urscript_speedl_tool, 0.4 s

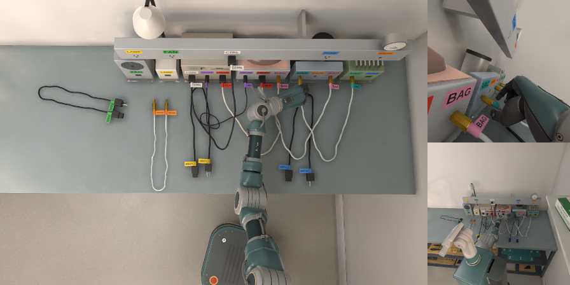R 341 1235 384, 50 73 46, 77 -62 14, 13, tips 15 27 124, 15 66 126, 6 44 74, -10 40 66, -21 39 60. Base. Camera 2125, 0 99 13, 100 0 0

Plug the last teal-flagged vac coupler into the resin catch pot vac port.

speedl(in_tool([-0.001, -0.010, 0.007, 0.00, 0.00, 0.00]), a=5)
rq_move(238)
set_thumb([0.000, 0.012, 0.000])
set_index([0.001, -0.016, 0.000])
set_middle([0.000, 0.000, 0.000])
set_ring([0.000, 0.000, 0.000])
set_little([0.000, 0.000, 0.000])
set_base([0.000, 0.000, 0.000])
